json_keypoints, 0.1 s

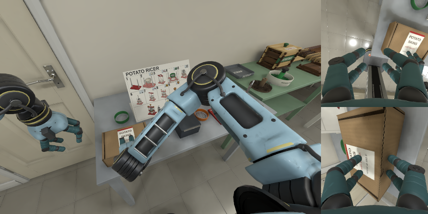R 434 -6 83, 64 -2 -77, -77 2 -64, 52, tips 19 -33 131, 19 35 131, -19 34 131, -19 -35 131. L 462 175 223, 10 -5 -99, 22 -97 7, 36, tips 19 26 131, 19 -26 131, -19 -26 131, -19 26 131. Base. Head -22 44. Camera 130 -29 605, 67 -27 -70, -37 -93 0
{"right": {"points": [356.7, -3.4, 174.8, 461.2, -6.7, 105.8, 406.2, -5.4, 59.8], "thumb": [18.8, -33.4, 131.5], "index": [18.6, 34.5, 130.9], "middle": [-18.6, 34.5, 131.2], "ring": [-18.6, -34.5, 131.0]}, "left": {"points": [450.2, 180.3, 342.3, 468.1, 147.5, 224.9, 455.9, 201.7, 221.1], "thumb": [18.6, 25.8, 131.4], "index": [18.6, -26.0, 130.9], "middle": [-18.6, -25.8, 131.0], "ring": [-18.6, 25.8, 130.9]}, "base": [0.0, 0.0, 0.000], "head": [-0.383, 0.768]}

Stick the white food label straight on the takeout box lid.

{"right": {"points": [353.2, -3.1, 179.2, 457.5, -6.2, 110.1, 403.0, -5.0, 64.4], "thumb": [18.9, -33.2, 131.5], "index": [18.6, 34.1, 130.9], "middle": [-18.6, 34.0, 131.6], "ring": [-18.6, -34.9, 131.0]}, "left": {"points": [450.2, 180.4, 342.2, 468.3, 147.4, 224.8, 456.0, 201.9, 221.0], "thumb": [18.6, 26.7, 131.0], "index": [18.6, -26.1, 130.9], "middle": [-18.6, -25.3, 131.7], "ring": [-18.6, 25.9, 130.9]}, "base": [0.1, -0.1, 0.000]}
